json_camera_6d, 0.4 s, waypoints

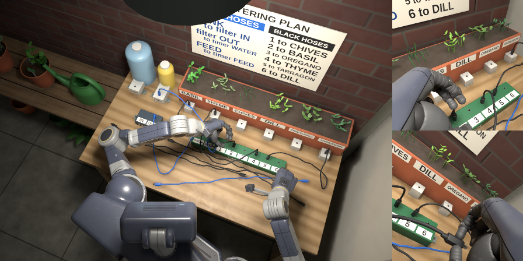R 313 193 1370, 11 24 97, 44 -88 17, 2, tips 18 34 106, 19 57 107, 6 45 63, -10 42 56, -22 42 51. L 115 40 1414, 47 65 59, -60 73 -33, 28, tips 15 -25 124, 24 -68 125, 6 -69 125, -10 -40 66, -22 -39 60. Base. Camera 2372, -2 -42 -91
{"right": {"position": [0.313, 0.193, 1.370], "rotation": [-0.893, -0.404, 0.201, 0.438, -0.883, 0.168], "gripper": 0.002, "thumb": [0.018, 0.034, 0.106], "index": [0.019, 0.057, 0.107], "middle": [0.006, 0.045, 0.063], "ring": [-0.010, 0.042, 0.056], "little": [-0.022, 0.042, 0.051]}, "left": {"position": [0.115, 0.040, 1.414], "rotation": [0.644, 0.202, -0.738, -0.602, 0.729, -0.326], "gripper": 0.028, "thumb": [0.015, -0.025, 0.124], "index": [0.024, -0.068, 0.125], "middle": [0.006, -0.069, 0.125], "ring": [-0.010, -0.040, 0.066], "little": [-0.022, -0.039, 0.060]}, "base": [0.000, 0.000, 0.000]}

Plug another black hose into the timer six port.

{"right": {"position": [0.304, 0.144, 1.313], "rotation": [-0.921, -0.347, 0.178, 0.367, -0.925, 0.098], "gripper": 0.000, "thumb": [0.019, 0.040, 0.103], "index": [0.020, 0.052, 0.104], "middle": [0.006, 0.045, 0.063], "ring": [-0.010, 0.043, 0.056], "little": [-0.021, 0.041, 0.052]}, "left": {"position": [0.115, 0.041, 1.413], "rotation": [0.644, 0.202, -0.738, -0.602, 0.729, -0.326], "gripper": 0.028, "thumb": [0.015, -0.025, 0.124], "index": [0.024, -0.069, 0.125], "middle": [0.006, -0.069, 0.125], "ring": [-0.010, -0.041, 0.066], "little": [-0.020, -0.039, 0.060]}, "base": [0.000, 0.000, 0.000]}
